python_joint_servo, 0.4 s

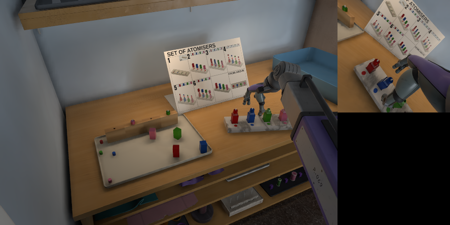R joints 46 98 124 17 -65 -29, 572 -458 900, -1 0 -100, 94 -35 -1, 73, tips 15 2 122, 24 94 122, 6 87 123, -9 32 79, -18 33 70. Torso joints 522. Base. Camera 170 331 1466, 63 -52 -57, -66 -75 -5
arm.servo_j([0.810, 1.702, 0.124, 0.295, -1.132, -0.501])
arm.gripper.move(0.073)
arm.move_thumb(0.015, 0.002, 0.122)
arm.move_index(0.024, 0.094, 0.122)
arm.move_middle(0.006, 0.087, 0.123)
arm.move_ring(-0.009, 0.032, 0.079)
arm.move_little(-0.018, 0.033, 0.070)
torso.move(0.522)
base.move(0.000, 0.000, 0.000)

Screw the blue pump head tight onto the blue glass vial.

arm.servo_j([0.810, 1.691, 0.123, 0.296, -1.120, -0.505])
arm.gripper.move(0.045)
arm.move_thumb(0.015, 0.015, 0.122)
arm.move_index(0.024, 0.078, 0.123)
arm.move_middle(0.006, 0.069, 0.123)
arm.move_little(-0.018, 0.033, 0.071)
